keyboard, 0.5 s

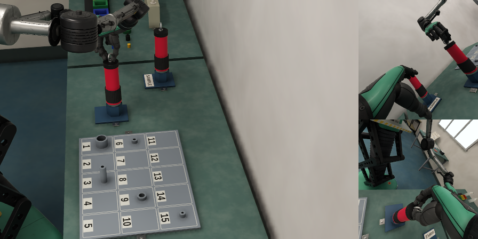R -232 957 1722, -1 100 -1, -86 0 51, 14, tips 15 33 124, 23 62 125, 6 62 125, -10 41 66, -21 39 59. L -278 1028 1958, 64 70 -32, -63 71 31, 96, tips 15 12 123, 21 -106 124, 4 -106 125, -12 -107 122, -28 -104 102. Base. Camera 1184, 0 58 82, 100 0 0

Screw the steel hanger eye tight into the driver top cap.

R> x13 thumb 0 7 -1 index 0 -5 -1 middle 0 -6 -1
